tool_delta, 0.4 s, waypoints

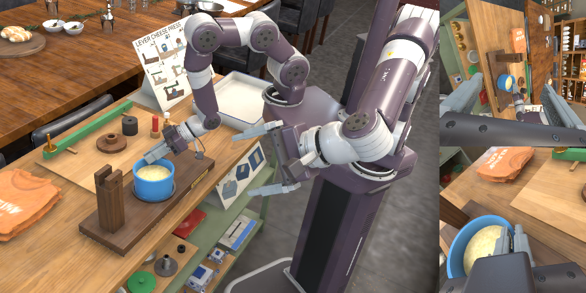R -146 832 1078, -79 53 -30, -26 15 95, 10. L 97 492 639, -73 59 35, -34 -76 55, 94. Base. Camera 947, 5 58 81, 100 -9 0

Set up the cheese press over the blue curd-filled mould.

R500499500500500500524 L502499502500500500500 B500500500
